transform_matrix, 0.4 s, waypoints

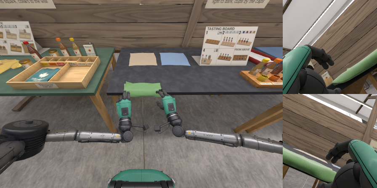R 531 -103 10, 82 30 -49, 51 -1 86, 50, tips 15 14 125, 23 79 125, 6 80 126, -10 40 66, -22 39 59. L 526 89 10, 91 16 -37, -38 0 -93, 50, tips 15 -14 124, 24 -79 126, 6 -80 126, -10 -40 66, -21 -39 59. Base. Head 0 38. Camera 152 0 448, 68 0 -73, 0 -100 0
right matrix: -0.253 0.511 0.821 0.531 0.954 -0.009 0.299 -0.103 0.160 0.860 -0.485 0.010; gripper: 0.050; thumb: 0.015 0.014 0.125; index: 0.023 0.079 0.125; middle: 0.006 0.080 0.126; ring: -0.010 0.040 0.066; little: -0.022 0.039 0.059
left matrix: 0.151 -0.380 0.913 0.526 -0.987 -0.001 0.163 0.089 -0.061 -0.925 -0.375 0.010; gripper: 0.050; thumb: 0.015 -0.014 0.124; index: 0.024 -0.079 0.126; middle: 0.006 -0.080 0.126; ring: -0.010 -0.040 0.066; little: -0.021 -0.039 0.059
base: 0.000 0.000 0.000
head: 0.001 0.665

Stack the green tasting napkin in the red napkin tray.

right matrix: -0.268 0.473 0.839 0.532 0.950 -0.012 0.311 -0.103 0.157 0.881 -0.447 -0.001; gripper: 0.051; index: 0.024 0.080 0.125; ring: -0.010 0.040 0.067; little: -0.021 0.039 0.059
left matrix: 0.177 -0.303 0.936 0.525 -0.983 -0.002 0.185 0.089 -0.054 -0.953 -0.298 0.000; gripper: 0.051; thumb: 0.015 -0.013 0.124; index: 0.024 -0.079 0.125; ring: -0.010 -0.040 0.067; little: -0.021 -0.040 0.058
